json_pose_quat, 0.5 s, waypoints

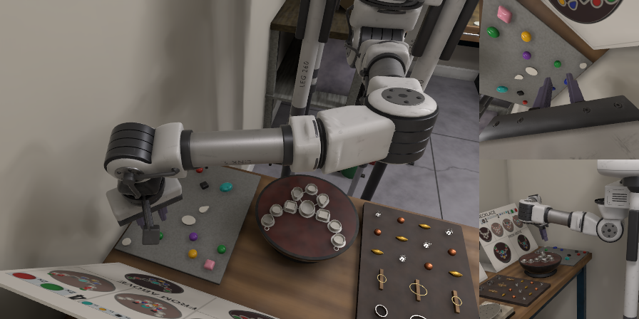R 720 -340 84, -15 -17 -97, 76 -65 0, 28. Camera 994 -75 590, -67 -22 -71, -32 95 1
{"arm": {"position": [0.720, -0.340, 0.084], "rotation": [0.046, 0.902, 0.416, -0.105], "gripper": 0.028}}

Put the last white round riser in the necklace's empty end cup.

{"arm": {"position": [0.749, -0.397, 0.041], "rotation": [0.098, 0.809, 0.562, -0.141]}}
